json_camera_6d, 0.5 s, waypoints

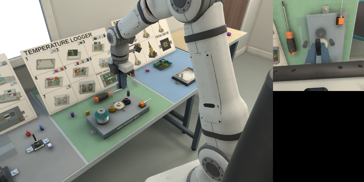R -61 -26 884, 2 79 61, 68 44 -59, 11. Camera 644, -1 -80 -60
{"arm": {"position": [-0.061, -0.026, 0.884], "rotation": [0.736, -0.426, 0.526, 0.676, 0.443, -0.589], "gripper": 0.011}}

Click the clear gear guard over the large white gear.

{"arm": {"position": [-0.082, 0.006, 0.870], "rotation": [0.737, -0.421, 0.529, 0.676, 0.440, -0.591], "gripper": 0.000}}
